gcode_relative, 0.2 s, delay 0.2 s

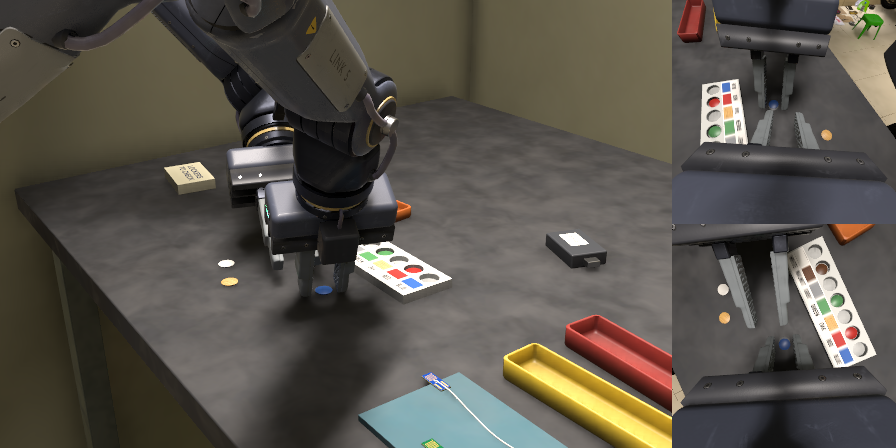R 491 -36 16, 6 42 -91, 99 -16 -1, 25. L 479 8 28, -12 -78 -61, -99 16 0, 30. Camera 236 -726 393, 33 85 -40, 93 -38 -3

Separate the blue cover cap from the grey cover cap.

T1 G91 G1 X0.3 Y1.8 Z0.2 A-5.1 B0.8 C-0.1 S21.6
T2 G91 G1 X7.2 Y4.2 Z2.7 A-2.6 B0.4 C0.0 S11.6
